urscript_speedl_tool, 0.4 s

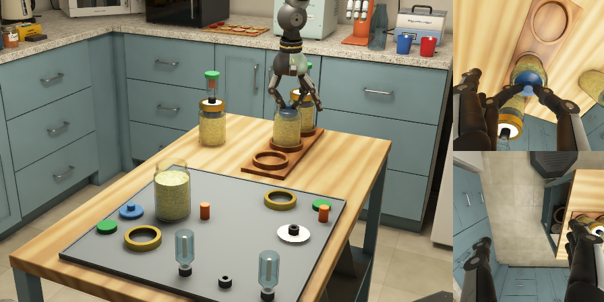R 431 283 1769, 0 100 0, -33 0 -94, 126, tips 0 -75 145, 23 74 147, 0 74 147, -23 74 147. L 176 475 1406, 2 100 0, -100 2 9, 14, tips 0 16 145, 23 -83 143, 0 -15 146, -23 -83 143. Base. Camera 615, 0 40 92, 100 -1 0

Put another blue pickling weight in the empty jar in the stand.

speedl(in_tool([0.000, 0.000, 0.000, 0.00, 0.00, 0.00]), a=5) # right
rq_move(0) # right
set_thumb([0.000, 0.000, 0.000]) # right
set_index([0.000, 0.000, 0.000]) # right
set_middle([0.000, 0.000, 0.000]) # right
set_ring([0.000, 0.000, 0.000]) # right
speedl(in_tool([0.000, 0.000, 0.000, 0.00, 0.00, 0.00]), a=5) # left
rq_move(220) # left
set_thumb([0.000, 0.008, 0.000]) # left
set_index([0.000, 0.000, 0.000]) # left
set_middle([0.000, -0.016, 0.001]) # left
set_ring([0.000, 0.000, 0.000]) # left
set_base([0.000, 0.000, 0.000])
